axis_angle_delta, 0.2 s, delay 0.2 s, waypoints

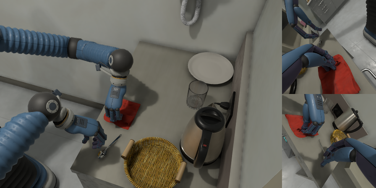R 641 220 832, -4 -3 -100, 87 49 -5, 20, tips 15 24 144, 23 59 142, 6 59 142, -11 60 137. L 635 390 777, -1 6 -100, -24 97 6, 0, tips 15 -34 144, 24 -46 143, 6 -47 142, -10 -42 138. Camera 1013 -76 1613, -31 56 -77, 88 48 -1

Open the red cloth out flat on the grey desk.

right position: 0.0 -0.1 0.0; gripper: 2.0; thumb: 0.0 0.0 0.0; index: 0.1 0.0 0.0; middle: 0.0 0.0 0.0; ring: 0.0 0.0 0.0
left position: 0.0 0.1 0.4; rotation: -0.59 -0.35 0.73 0.5; thumb: 0.1 -1.3 -0.1; index: -0.3 0.5 -0.3; middle: 0.0 0.4 -0.2; ring: 0.0 0.0 0.0
